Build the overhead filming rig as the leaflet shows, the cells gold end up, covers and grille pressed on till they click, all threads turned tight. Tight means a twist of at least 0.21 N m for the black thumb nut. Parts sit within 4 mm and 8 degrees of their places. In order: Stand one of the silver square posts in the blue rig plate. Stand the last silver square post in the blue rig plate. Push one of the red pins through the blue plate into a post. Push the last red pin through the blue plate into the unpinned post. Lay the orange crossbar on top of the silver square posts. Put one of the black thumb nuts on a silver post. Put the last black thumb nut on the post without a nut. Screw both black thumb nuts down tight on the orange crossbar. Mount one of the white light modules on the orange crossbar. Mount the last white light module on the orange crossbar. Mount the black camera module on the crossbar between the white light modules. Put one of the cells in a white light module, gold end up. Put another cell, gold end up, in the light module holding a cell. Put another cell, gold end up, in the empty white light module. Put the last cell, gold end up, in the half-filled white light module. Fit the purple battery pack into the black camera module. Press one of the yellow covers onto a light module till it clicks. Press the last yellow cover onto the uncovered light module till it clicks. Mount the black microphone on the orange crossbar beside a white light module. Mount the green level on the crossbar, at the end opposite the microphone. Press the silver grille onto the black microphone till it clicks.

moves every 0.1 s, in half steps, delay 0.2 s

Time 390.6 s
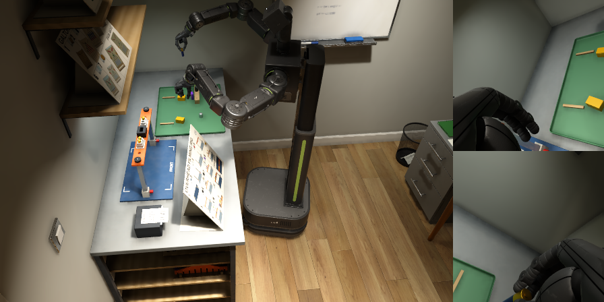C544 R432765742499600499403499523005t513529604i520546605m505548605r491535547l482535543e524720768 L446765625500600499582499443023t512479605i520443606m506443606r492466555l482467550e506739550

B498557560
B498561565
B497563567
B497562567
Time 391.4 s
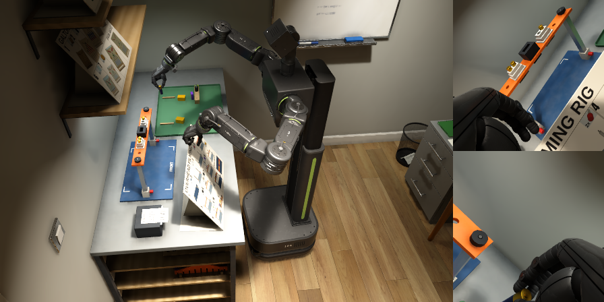C544 R413764640499600500401499489005t513529604i520546605m505548605r491535547l482535543e491720698 L465766535500600500597500474023t512479605i520443606m506443606r492466555l482467550e546739486

B499525526
B500512514
hold
hold
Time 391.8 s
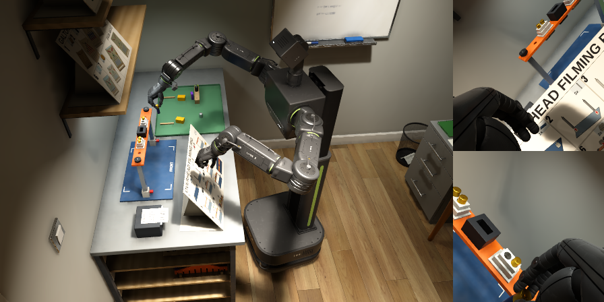C544 R415764605499600500403499478005t512529604i520546605m505548605r491536547l482535543e485720672 L478766506500600500599500485023t512479605i520443606m506443606r492466555l482467550e565738468

hold
hold
hold
hold
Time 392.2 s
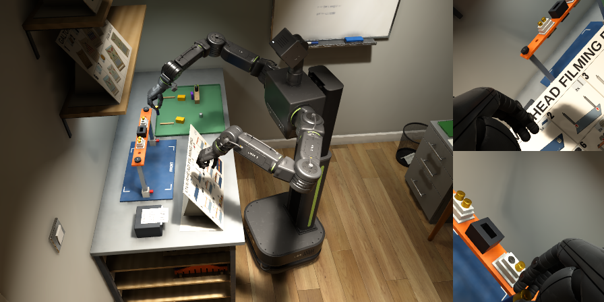C544 R414765605499600499403499477005t512529604i520546605m505548605r491536547l482535543e485720670 L479766507500600499599500486023t512479605i520443606m506443606r492466555l482467550e566739467

hold
hold
hold
hold
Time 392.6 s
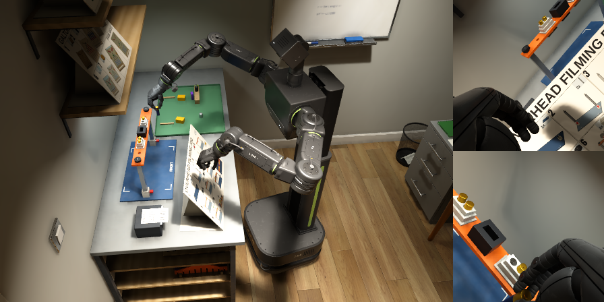C544 R415764603499600500403499477005t512529604i520546605m505548605r491536547l482535543e485720670 L479766506500600500599500486023t512479605i520443606m506443606r492466555l482467550e566739467

hold
R480490490500498500500
R457484478500494500500t502512496
R431476466500492500500
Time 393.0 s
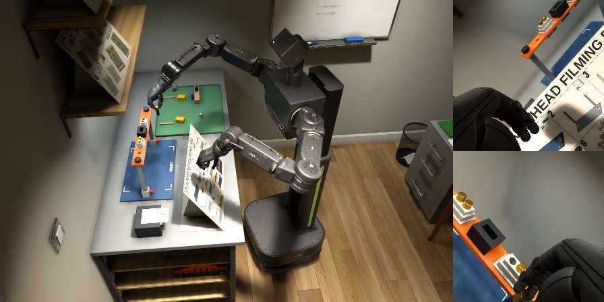C544 R415765604499600500403499477005t512529604i520546605m505548605r491536547l482535543e485720670 L479766506500600499599500486023t512479605i520443606m506443606r492466555l482467550e566739467

R421474458502492501500
R428488462501492503500
R445506470
R468524483499496502500
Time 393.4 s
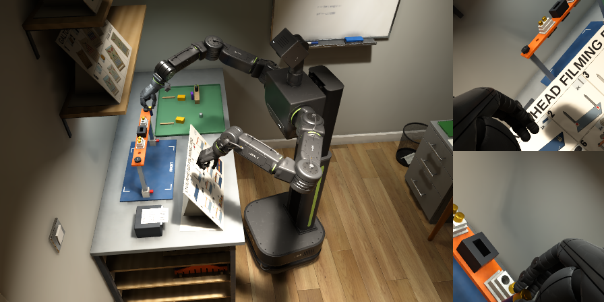C544 R406762599500600500404500474005t512529604i520546605m505548605r491536547l482535543e481721661 L479766506500600499599500486023t512479605i520443606m506443606r492466555l482467550e566739467

R485530493
R496524501499498502500
hold
R501504503
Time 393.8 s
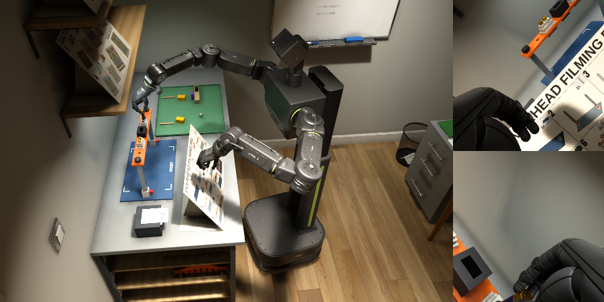C544 R399764595500600500404500471005t512529604i520546605m505548605r491536547l482535543e478724652 L479766506500600499599500486023t512479605i520443606m506443606r492466555l482467550e566739467

hold
hold
R502500501497500501500
R500502500497500503500
R499504502
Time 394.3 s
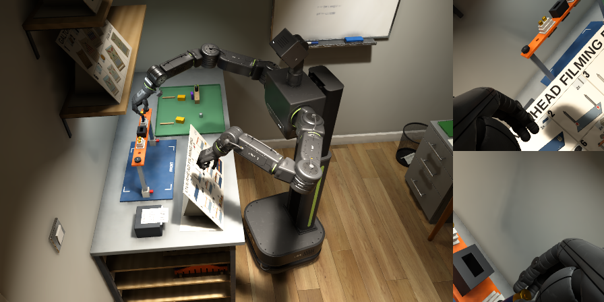C544 R398766595499600500404499470005t512529604i520546605m505548605r491536547l482535543e478725653 L479766506500600499599500486023t512479605i520443606m506443606r492466555l482467550e566739467

R499504502
R501504503
R502504501
R502506501e500500494
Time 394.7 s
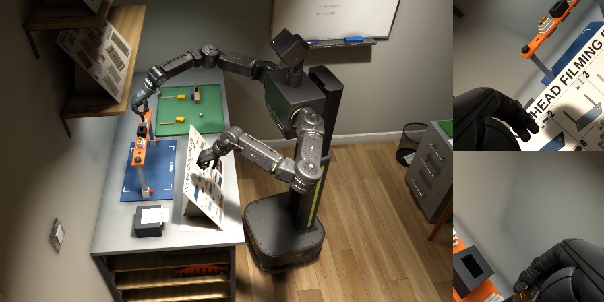C544 R398766595498600499405497470005t512529604i520546605m505548605r491536547l482535543e478726653 L479766506500600499599500486023t512479605i520443606m506443606r492466555l482467550e566739467

R502506501e502498494
R504506501
R504506501
hold
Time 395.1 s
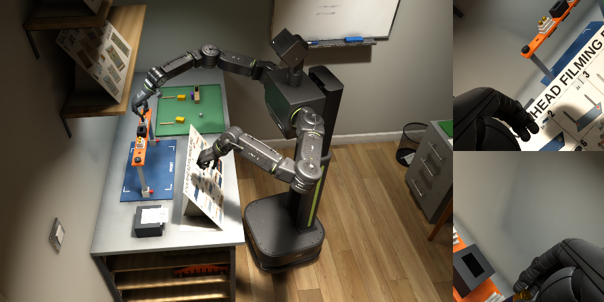C544 R397767595498600499404497470005t512529604i520546605m505548605r491536547l482535543e478725653 L479766506500600499599500486023t512479605i520443606m506443606r492466555l482467550e566739467

hold
hold
hold
R503508503
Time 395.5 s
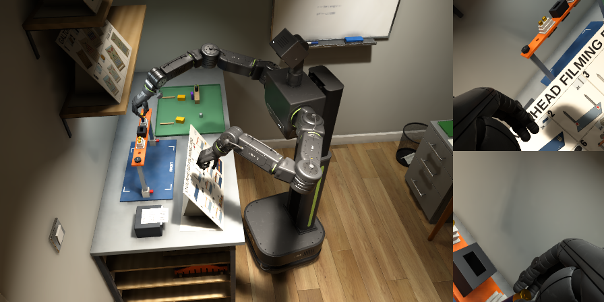C544 R398768595498600499405497470005t512529604i520546605m505548605r491536547l482535543e478725653 L479766506500600499599500486023t512479605i520443606m506443606r492466555l482467550e566739467

R503518503
R501530503497500501500
R501536503
R501536503
R503530503
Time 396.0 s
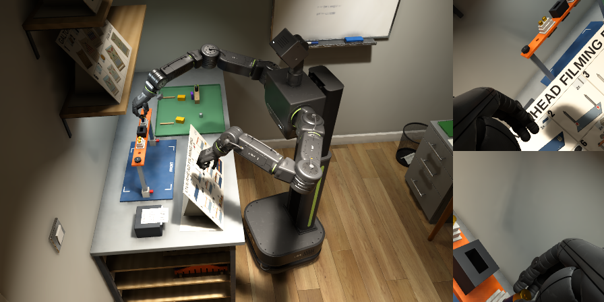C544 R398771595497600499405497470005t512529604i520546605m505548605r491536547l482535543e478726653 L479766506500600499599500486023t512479605i520443606m506443606r492466555l482467550e566739467

R504520501500500500500
hold
hold
hold
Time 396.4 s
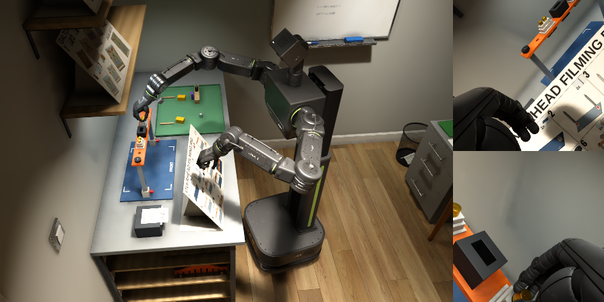C544 R397776595497600498405497470005t512529604i520546605m505548605r491536547l482535543e477729654 L479766506500600499599500486023t512479605i520443606m506443606r492466555l482467550e566739467

hold
R502502501500502500500t500506498i499497499m500496498
Rt501500500i500500501m500499500
Rt500499500i500501500m500501500
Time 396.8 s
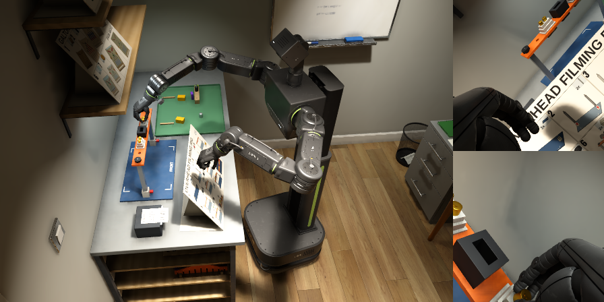C544 R398776595497600498405497470005t512529604i520546605m505548605r491536547l482535543e477729654 L479766506500600499599500486023t512479605i520443606m506443606r492466555l482467550e566739467

Rt500499500i500502500m500502500
R501500503500498500500t500499500i500504500m500503500
R501496503t500498500i500504500m500503500
R503482503t500493500i501513500m500508500r500500501l500500501
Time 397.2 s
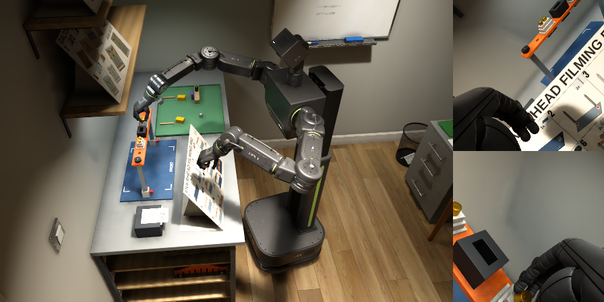C544 R398776595497600498404497471009t512526605i520546605m505550605r491536547l482535543e477729654 L479766506500600499599500486023t512479605i520443606m506443606r492466555l482467550e566739467

R505468504t500495500i501513500r500497503l500498505
R519456506i500507500m500504500r500498505l500499503
R537456508500496500500t501501500i499500500m500499500r500499503
R570468510497490497500m500499500r500500502l500500501e519472552
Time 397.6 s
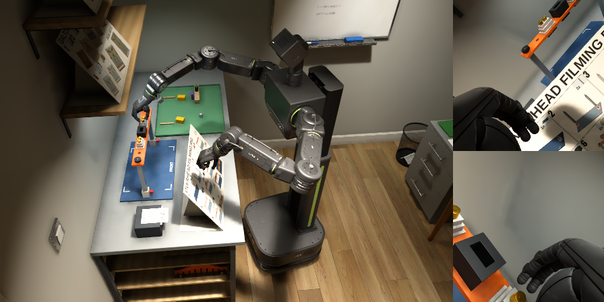C544 R398774595497600498405497470024t512521605i521559605m505558605r491534550l482533546e478728654 L479766506500600499599500486023t512479605i520443606m506443606r492466555l482467550e566739467

R599488506495484494500m500499500r500500502
R619518496492476491500i500499500l500500501
R625544483490470491500r500500502l501500501
R615568469489464488500r500500502l501500501
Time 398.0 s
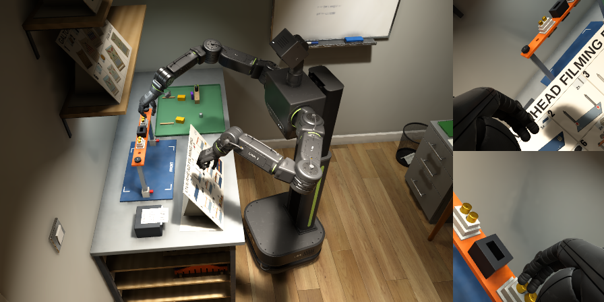C544 R408769596498600496406497466022t513522605i520557605m505557605r492534553l481533547e480724662 L479766506500600500599500486023t512479605i520443606m506443606r492466555l482467550e566739467

R597582458489464488500l500500501
R572582452489464488500l500500501e492536504
R551576451489468488500r500500501l500500501
R529560455490474491500
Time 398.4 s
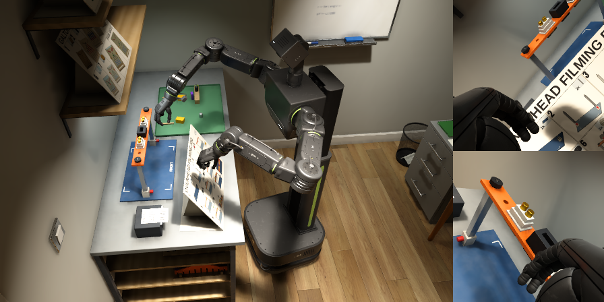C544 R425780591504600491414499449022t513522605i520557605m505557605r492534555l482533549e483728671 L479766506500600499599500486023t512479605i520443606m506443606r492466555l482467550e566739467

R513544464492480493500
R505526477
hold
hold
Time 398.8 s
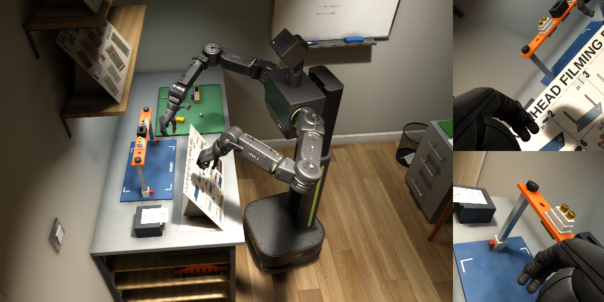C544 R430789584511599488422501437022t513522605i520557605m505557605r492534556l482533549e481733669 L479766506500600499599500486023t512479605i520443606m506443606r492466555l482467550e566739467

hold
hold
B500498497
B500490488
B500479474
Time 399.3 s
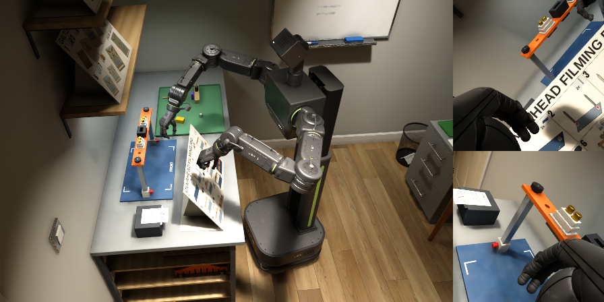C544 R430790583511599487423500436022t513522605i520557605m505557605r492534556l482533549e480734668 L479766506500600499599500486023t512479605i520443606m506443606r492466555l482467550e566739467

B499468461
B499459449
B498451438
B497444430
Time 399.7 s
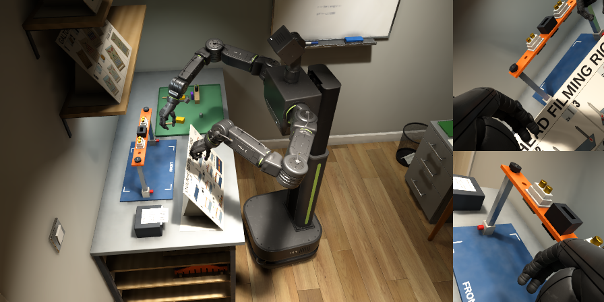C544 R427790605510599487418501443022t513522605i520557605m505557605r492534556l482533549e483734683 L469766524500600500598500478023t512479605i520443606m506443606r492466555l482467550e555739476

B496440425
B496438422
B496438422
B497439424
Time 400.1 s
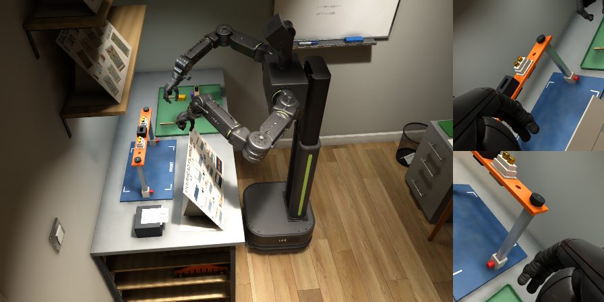C544 R427790660507599484408500461022t513522605i520557605m505557605r492534556l482533549e497734723 L451766573500600500591500458023t512479605i520443606m506443606r492466555l482467550e527739505

B497444429
B497450437
B498458447
B499467459
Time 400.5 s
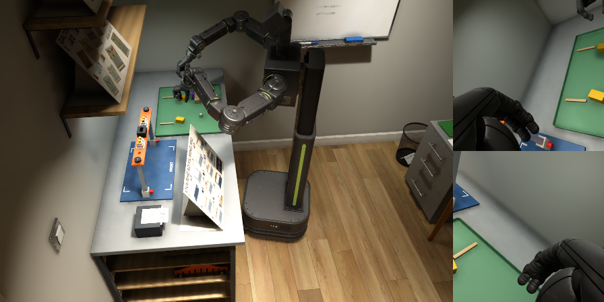C544 R439790718503598483402500482022t513522605i520557605m505557605r492534556l482533549e521734763 L444766627500600499580499440023t512479605i520443606m506443606r492466555l482467550e503739545

B500478472
B500489486
hold
hold
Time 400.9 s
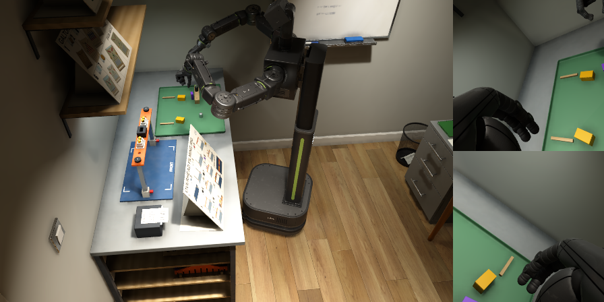C544 R450790745501598483400500492022t513522605i520557605m505557605r492534556l482533549e539734784 L445765654500600499573500432023t512479605i520443606m506443606r492466555l482467550e494739569

hold
hold
hold
R496526495498496501500 L495524512500514500500t500504500i500497500m500497500
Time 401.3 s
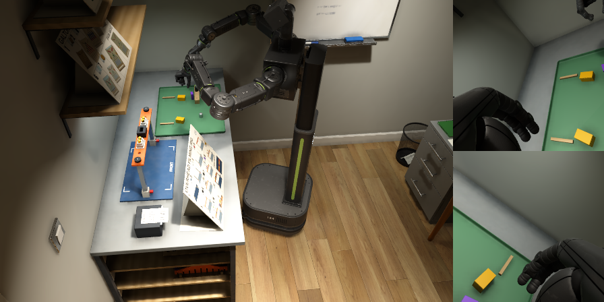C544 R450790743502599483400500493022t513522605i520557605m505557605r492534556l482533549e540734785 L445766652500600500573500431023t512479605i520443606m506443606r492466555l482467550e493739571

R486554483496490499500 L487552519500528500500t500509500i500491500m500491500
R474588472494482500500 L476586531500546500500t501509500i500491500m500491500
R465612469491478499500 L469606539500556500500
R464622467489478499500 L465620547500566500500t500503500
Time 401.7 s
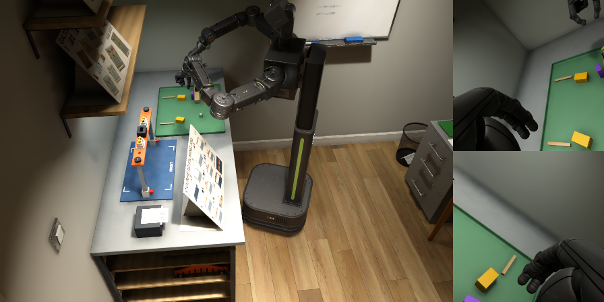C544 R449795743502598482401500490022t513522605i520557605m505557605r492534556l482533549e539736784 L444770655500600499567499425035t512484605i520437606m506437606r492466555l482467550e493740571

R471622467490480501500e456586460 L464624551502570499500t500501500
R480608471492484501500 L464628551503572501500
R490594476496488501500 L466628551503572501500
R498572480 L466630551503570501500
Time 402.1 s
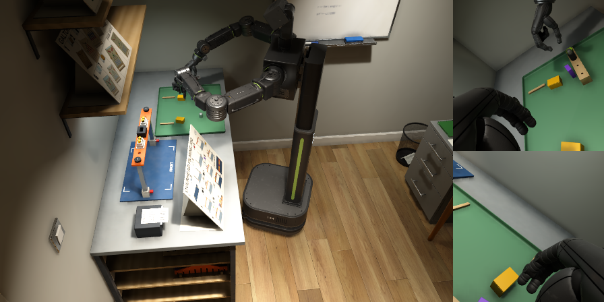C544 R443814737506597477403501478021t513522605i520557605m505557605r492534556l482533549e531748779 L438789662501600499536499407043t513488605i520433606m506433606r492466555l482467550e488747578

R502554487 L467630548501568502500e461568609
R503532491 L472626545501562502500e469564613
R505516496 L478620536501554502500e478560610
L487606525501542502500e485554597
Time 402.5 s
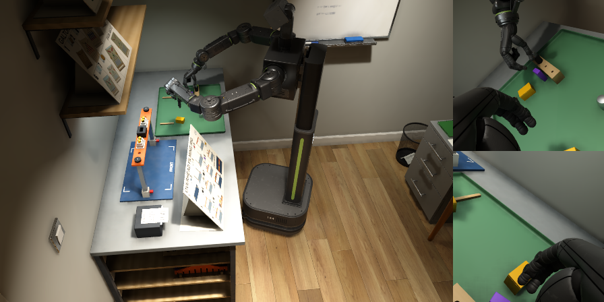C544 R442825734507597476404500474022t513522605i520557605m505557605r492534556l482533549e528757775 L432809670501600499499499400043t513488605i520433606m506433606r492466555l482467550e481758591

L493592517501530502500
L499572509501518502500
L501554504
R502498499 L502532499
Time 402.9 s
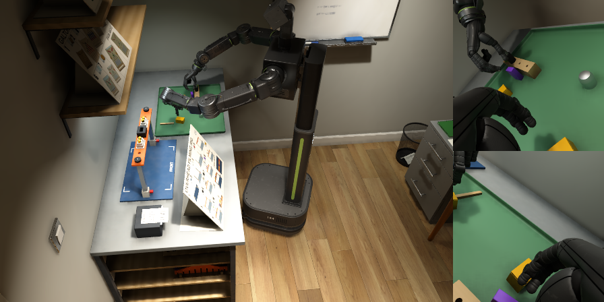C544 R442827734506597476403500474022t513522605i520557605m505557605r492534556l482533549e528758774 L429826674500600500476500403043t513488605i520433606m506433606r492466555l482467550e478767607

hold
L502504499
hold
hold
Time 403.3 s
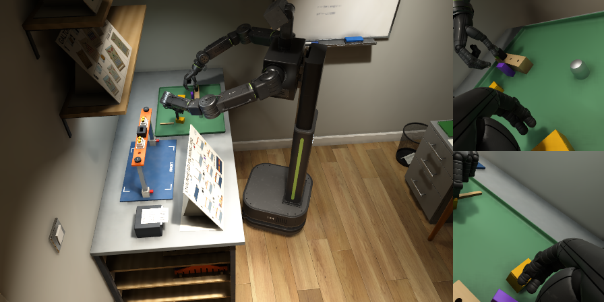C544 R442827734506597476403500474022t513522605i520557605m505557605r492534556l482533549e528758774 L429832674500600500474500404043t513488605i520433606m506433606r492466555l482467550e478770611

hold
L504498499
R504500499 L504500499
R505508494500502500500 L503510497
R505518490 L503520495
R506526486500504500500 L503528495
R504528486t500503500i500497500m500498500l501499501 L503532497t500497500i500503500m500503500
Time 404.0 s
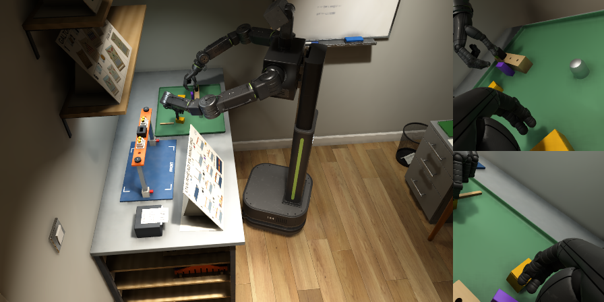C544 R442827734506597476403500474022t513522605i520557605m505557605r492534556l482533549e528758774 L429832674500600500474500404043t513488605i520433606m506433606r492466555l482467550e479770611

R505524488t500505500i500495500m500495500 L504528499t500495500i500505500m500506500
R504520492t500505500i500495500 L504522499t500495500i500505500
R505514496t500505500i500495500m500495500 L504512499t500495500i500506500m500506500
R503508497t500505500i500495500m500495500 L502506499t500496500i500506500m500506500
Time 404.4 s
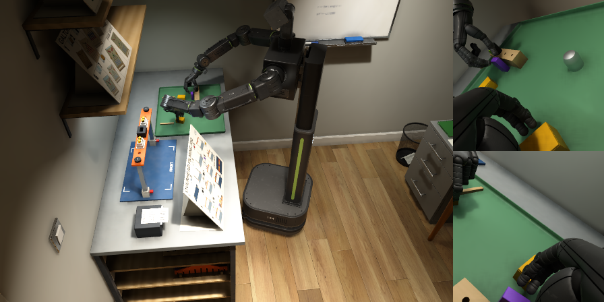C544 R442831732506597476403500476017t513525605i520554605m505554605r492534556l482533550e527760773 L429837673500600500474500404038t513486605i520436606m506436606r492466555l482467550e479773612

Rt500500499i500500499m500497500 Lt500496500i500506500m500506500
R503502497t500506498i499498499m500499499r500500499l500500499 L502502499t500496500i500506500m500506500
Rt501511496i499496498m500497498r500500498l500500498 Lt500497499i500502499m500502499
Rt501513496i499494499m500496498r500500497 Lt500492498i500503499m499503498r500500499
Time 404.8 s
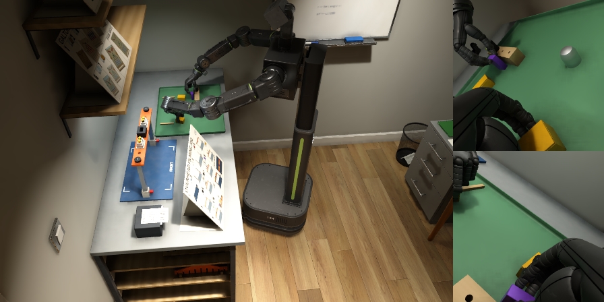C544 R443833731506597476403500476011t513526605i520550606m505550606r492534556l482532550e527761772 L429839673500600500474500404027t513482605i520442606m506443606r492466555l482467550e479774613

Rl501500498 Lt501487497i499504498m499504497r500500497l501500498
Ri499494498m500495498r500500498l501500498 Lm500505498
Rr500500498 Li499506499
Rr500500498l500500498 Lr500500498l500500498
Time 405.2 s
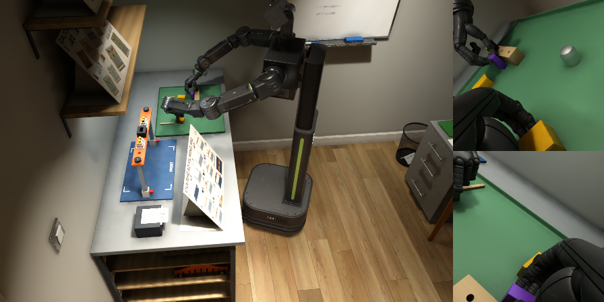C544 R443833731506597476403500476010t513528604i520550606m505551605r492534553l482533548e527762772 L429839673500600500474500404025t513481604i520444605m505444605r492466554l482467549e480774614

R502492499 L504492499r500500498
R502478499r500500498l500500498 L504478499r500500498l500500498
R502458499e502472508 L504458501502496499500
R504438499r500500498l500501498e504460511 L503436503502490499500r500500498l500499498
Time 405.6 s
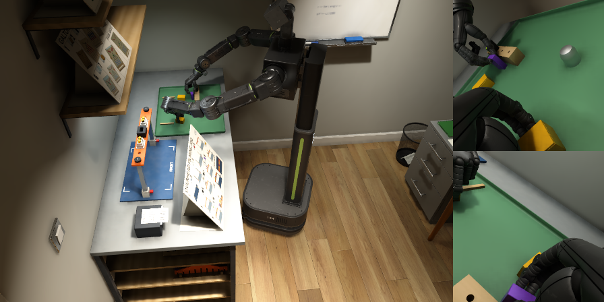C544 R443833731506597476403500476010t513528604i520550605m506551605r492533551l482533546e527761772 L429839673500600500474500404025t513481604i520444606m506444605r492466551l482467547e480774613

R504416499500502500500e505450515 L505416509502476499500
R503396497e507440517 L507396517500462500500e494446447
R503378497500504500500r500501499l500501499e509434516 L510380526500446500500r500499499l500499498e496434440
R503368497500506500500e511428513 L513370536500436500500e496424449
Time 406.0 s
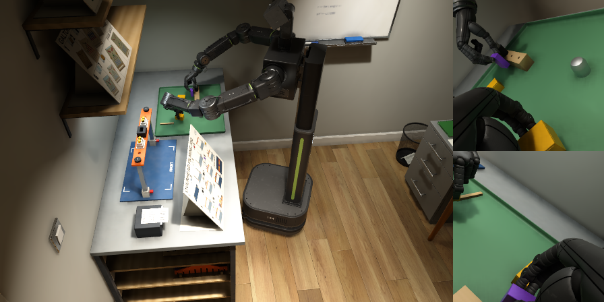C544 R443825731506597476403500476010t513528604i520550605m506551605r492533549l482533544e527756774 L429831674500600500478500402025t513481604i520444606m506444605r492466549l482466544e479770609

R504364492500508500500e509426510 L515366541502426499500e494420462
R503362491500512500500e510426505 L517364547502422499500
R504376480500522500500r500501499l500501500e505424496 L517368547502420499500r500499499
R502400468500534500500 L516374545504424499500
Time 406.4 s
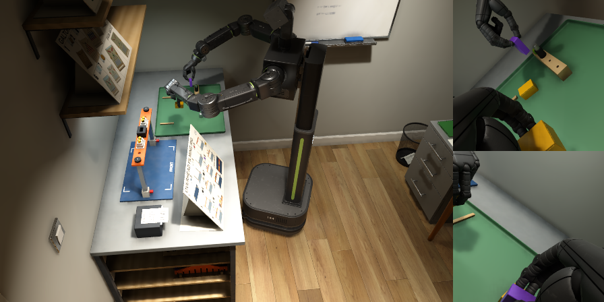C544 R442806731505597476402500479010t513528604i520550605m506551605r492534548l482534543e529744777 L430812679499600499510499401025t513481604i520444606m506444605r492466548l482465543e478759600

R501430458500544500500 L513386542504430499500
R501454456500548500500 L511402534504440499500
R500468460500542500500r499501500 L509420529502452499500
R501470470498532501500 L507436521500462500500
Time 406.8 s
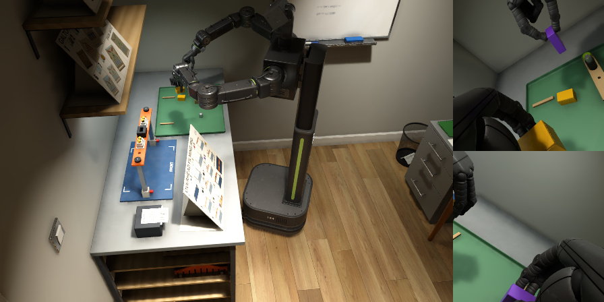C544 R442789727501597476400500494010t513528604i520550605m506551605r492535547l482535543e530732776 L432792686500600500550500413025t513481604i520444606m506444605r492465547l482465542e477746599

R501472483499520503500 L507454515500474500500
hold
R503490497
hold
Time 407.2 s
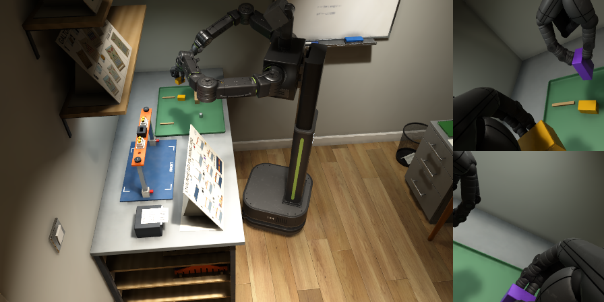C544 R442784722496597475401500514010t513528604i520550605m506551605r491536547l482535543e528727772 L433781690500600500569500428025t513481604i520444606m506444605r492465547l482465542e476739602

hold
hold
hold
hold
hold
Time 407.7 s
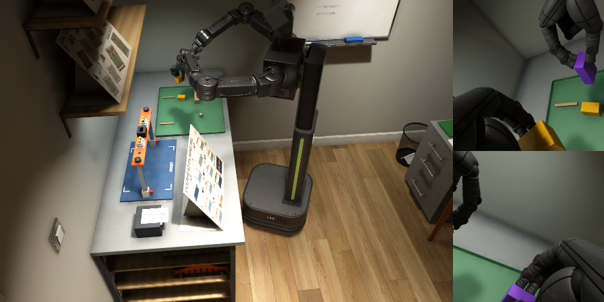C544 R442783721495597475401499516010t513528604i520550605m506551605r491536547l482535543e528726772 L433779690500600500571500429025t513481604i520444606m506444605r492465547l482465542e476738603

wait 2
B500502502
B500510506
Rt502511497i499495499 B499520513
R500498492502500499500 L499500490 B498531521
B497541528
R501496489 B497550534
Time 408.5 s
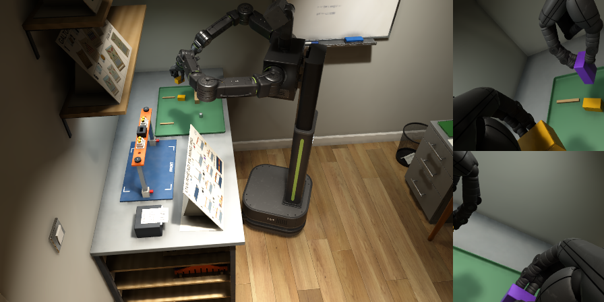C544 R440783717495597475401499514010t513528604i520550605m506551605r491536547l482535543e525726767 L432779686500600500572500431025t513481604i520444606m506444605r492465547l482465542e476738597

B496556538
B495561541
B495564544
B495566545
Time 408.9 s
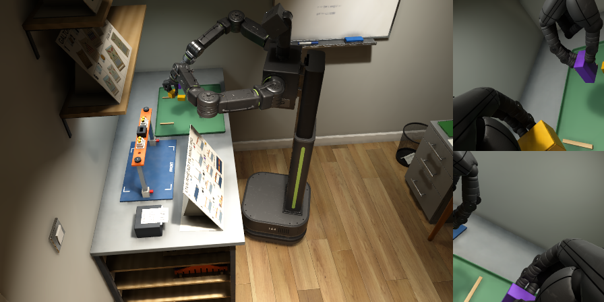C544 R431783682498597475400499505010t513528604i520551606m506551605r491536547l482535543e511726742 L426780650500600500578500438025t513481604i520444606m506444605r492465547l482465542e479738568

B495565545
B495563543
B496558540
R504498504 B496552535
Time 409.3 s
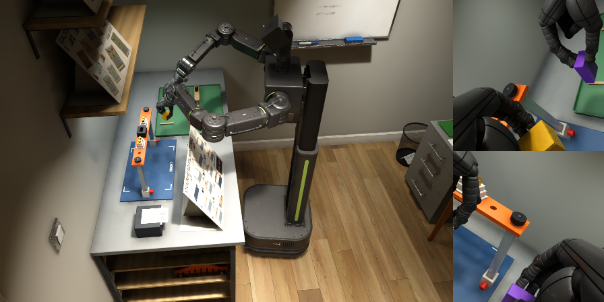C544 R425783636501597475400499492010t513528604i520551606m506551605r491536547l482535543e497726706 L424780604500600501586500448025t513481604i520444606m506444605r492465547l482465542e487738529

B497544530
B498535524
B499525517
B499515510
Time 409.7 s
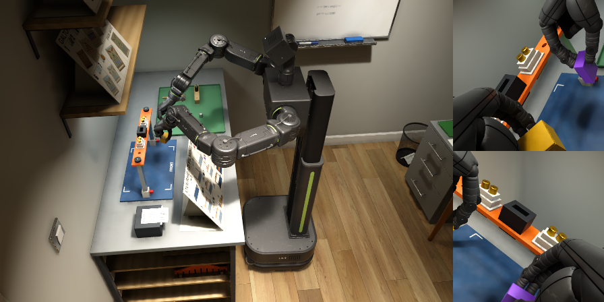C544 R425783597504597476402499481010t513528604i520551606m506551605r491536547l482535543e488726675 L427780565500600501591500458025t513481604i520444606m506444605r492465547l482465542e497738498

hold
hold
Rt501510497m499494497
hold
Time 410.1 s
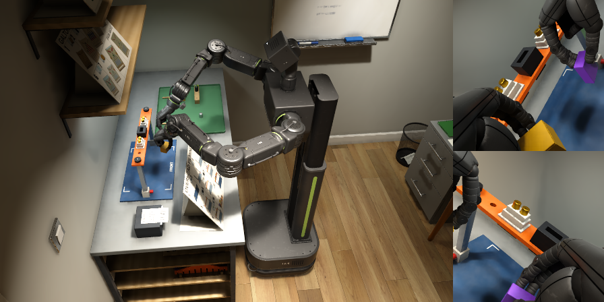C544 R425783584505597476402499478010t513528604i520551606m506551605r491536547l482535543e486726665 L428780552500600501592500461025t513481604i520444606m506444605r492465547l482465542e501738488

hold
R507474492500504500500
R505446490500510500500
R487418487500516500500
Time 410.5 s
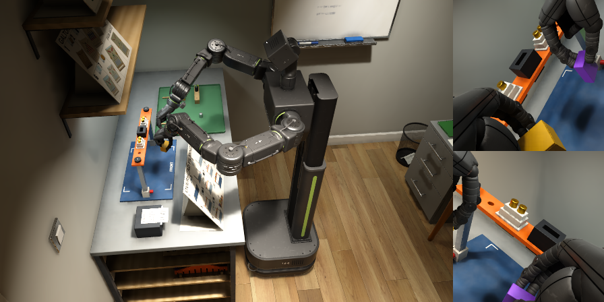C544 R425783586505597476402499478010t513528604i520551606m505550605r491536547l482535543e486726665 L428780553500600500592500461025t513481604i520444606m506444605r492465547l482465542e501738488

R463402483500518500500
R435402479500518500500
R413412478500516500500e484484417
R401436479500514500500 Li500507498m499504500r499499500
